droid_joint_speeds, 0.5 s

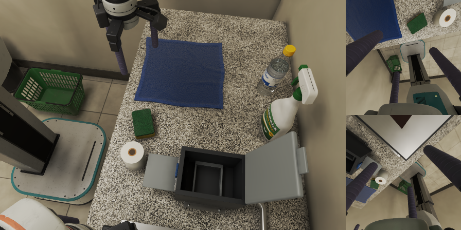R joints 157 15 -4 92 145 75 156, 608 -368 201, 0 0 -100, 0 -100 0, 116. L joints 152 13 37 96 -4 -83 64, 567 70 237, 0 0 -100, 0 -100 0, 116. Torso joints 760. Camera 733 -330 677, -6 46 -88, 99 15 1

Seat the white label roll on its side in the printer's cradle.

[0.00, 0.00, 0.00, 0.00, 0.00, 0.00, 0.00, 0.00, 0.05, -0.29, 0.09, 0.12, -0.21, 0.22, 0.00, 0.04, 0.000]
